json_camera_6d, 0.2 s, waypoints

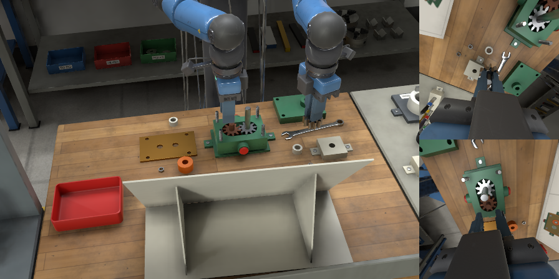R 43 -65 1120, 3 72 69, 12 69 -72, 30. L 248 -64 1100, 4 72 70, -43 -62 66, 13. Base. Camera 839, -4 -72 -70
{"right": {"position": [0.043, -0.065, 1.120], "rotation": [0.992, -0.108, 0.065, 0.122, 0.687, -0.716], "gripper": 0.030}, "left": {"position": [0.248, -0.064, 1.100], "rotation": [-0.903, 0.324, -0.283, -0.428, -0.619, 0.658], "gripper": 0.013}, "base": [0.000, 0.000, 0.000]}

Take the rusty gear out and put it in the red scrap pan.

{"right": {"position": [0.053, -0.066, 1.120], "rotation": [0.992, -0.112, 0.061, 0.122, 0.687, -0.717], "gripper": 0.030}, "left": {"position": [0.247, -0.065, 1.100], "rotation": [-0.904, 0.323, -0.282, -0.427, -0.619, 0.659], "gripper": 0.000}, "base": [0.000, 0.000, 0.000]}
